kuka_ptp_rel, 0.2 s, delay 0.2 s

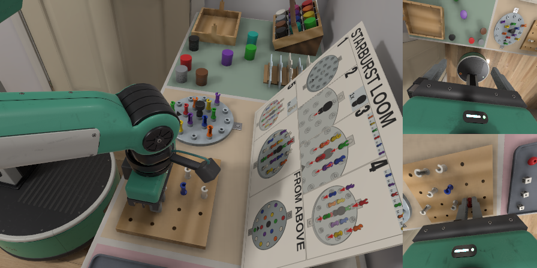R joints 96 46 -112 90 -86 72 40, 639 -307 831, 0 0 -100, 3 -100 0, 11. L joints 110 37 -87 101 -71 102 -114, 551 155 1119, 0 0 -100, 0 -100 0, 110. Torso joints 573. Camera 756 -556 1302, -12 67 -73, 98 22 4

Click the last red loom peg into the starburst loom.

R: PTP_REL {A1 1.53, A2 0.25, A3 0.79, A4 0.63, A5 0.84, A6 1.89, A7 0.17}
R: GRIP(0.0)
